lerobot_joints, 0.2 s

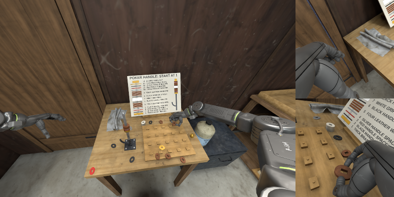R joints 67 60 -93 76 135 -44 -43, 520 -284 49, -25 35 -90, 79 61 2, 12, tips 14 21 91, 14 55 92, 5 36 56, -8 34 50, -18 34 45. L joints 110 78 -120 94 117 -44 -6, 521 370 202, -9 -33 -94, -97 26 0, 81, tips 13 10 103, 18 -89 104, 3 -90 105, -11 -90 102, -24 -88 86. Torso joints 719. Base. Camera 138 -18 621, 76 -16 -62, -21 -98 0
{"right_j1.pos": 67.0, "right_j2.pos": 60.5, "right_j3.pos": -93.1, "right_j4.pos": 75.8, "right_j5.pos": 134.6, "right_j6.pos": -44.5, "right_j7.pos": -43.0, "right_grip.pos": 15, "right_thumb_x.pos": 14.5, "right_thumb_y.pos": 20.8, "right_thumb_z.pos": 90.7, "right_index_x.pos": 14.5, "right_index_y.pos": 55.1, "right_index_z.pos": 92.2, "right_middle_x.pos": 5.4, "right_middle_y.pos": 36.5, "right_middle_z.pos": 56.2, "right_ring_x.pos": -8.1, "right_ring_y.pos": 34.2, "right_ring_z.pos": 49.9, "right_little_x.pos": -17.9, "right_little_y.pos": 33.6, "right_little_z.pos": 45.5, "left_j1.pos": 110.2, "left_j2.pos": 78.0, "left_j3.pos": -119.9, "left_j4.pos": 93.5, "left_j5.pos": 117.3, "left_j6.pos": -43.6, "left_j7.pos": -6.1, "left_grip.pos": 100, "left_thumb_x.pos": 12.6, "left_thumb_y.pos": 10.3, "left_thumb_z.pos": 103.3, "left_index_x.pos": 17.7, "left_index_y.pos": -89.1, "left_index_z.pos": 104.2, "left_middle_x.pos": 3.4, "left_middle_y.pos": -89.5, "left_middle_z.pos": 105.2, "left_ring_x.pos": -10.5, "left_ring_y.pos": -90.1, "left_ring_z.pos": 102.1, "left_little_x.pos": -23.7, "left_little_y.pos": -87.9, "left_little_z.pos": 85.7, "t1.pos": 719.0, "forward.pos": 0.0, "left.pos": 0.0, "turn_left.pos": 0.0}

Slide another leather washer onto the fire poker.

{"right_j1.pos": 77.8, "right_j2.pos": 61.9, "right_j3.pos": -100.6, "right_j4.pos": 88.9, "right_j5.pos": 124.2, "right_j6.pos": -33.9, "right_j7.pos": -19.0, "right_grip.pos": 0, "right_thumb_x.pos": 13.5, "right_thumb_y.pos": 23.3, "right_thumb_z.pos": 89.2, "right_index_x.pos": 15.4, "right_index_y.pos": 48.6, "right_index_z.pos": 89.7, "right_middle_x.pos": 5.4, "right_middle_y.pos": 37.0, "right_middle_z.pos": 55.6, "right_ring_x.pos": -8.2, "right_ring_y.pos": 34.3, "right_ring_z.pos": 49.8, "right_little_x.pos": -17.7, "right_little_y.pos": 34.0, "right_little_z.pos": 45.3, "left_j1.pos": 110.1, "left_j2.pos": 78.0, "left_j3.pos": -119.9, "left_j4.pos": 93.5, "left_j5.pos": 117.3, "left_j6.pos": -43.6, "left_j7.pos": -6.2, "left_grip.pos": 100, "left_thumb_x.pos": 12.6, "left_thumb_y.pos": 10.3, "left_thumb_z.pos": 103.3, "left_index_x.pos": 17.7, "left_index_y.pos": -89.0, "left_index_z.pos": 104.3, "left_middle_x.pos": 3.4, "left_middle_y.pos": -89.5, "left_middle_z.pos": 105.2, "left_ring_x.pos": -10.6, "left_ring_y.pos": -90.1, "left_ring_z.pos": 102.1, "left_little_x.pos": -23.7, "left_little_y.pos": -87.9, "left_little_z.pos": 85.7, "t1.pos": 719.1, "forward.pos": 0.0, "left.pos": 0.1, "turn_left.pos": 0.0}
